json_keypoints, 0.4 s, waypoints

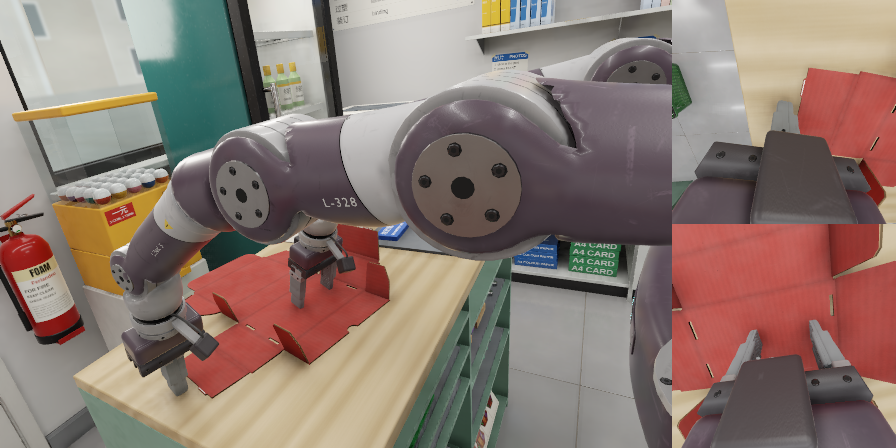R 669 -3 19, 32 -1 -95, -2 -100 0, 70. L 667 291 15, 22 0 -98, -3 -100 0, 0. Base. Camera 117 446 432, 66 -65 -37, -73 -67 -14
{"right": {"points": [630.7, -1.7, 132.5, 669.6, 42.1, 18.6, 667.7, -47.4, 18.7]}, "left": {"points": [640.1, 291.8, 131.8, 666.5, 281.5, 14.8, 667.0, 301.5, 14.8]}, "base": [0.0, 0.0, 0.000]}

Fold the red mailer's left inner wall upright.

{"right": {"points": [630.2, -1.1, 128.6, 668.5, 42.7, 14.4, 666.5, -47.1, 14.6]}, "left": {"points": [642.1, 281.4, 130.7, 666.9, 271.0, 13.3, 667.4, 291.0, 13.4]}, "base": [-0.1, 0.0, 0.000]}
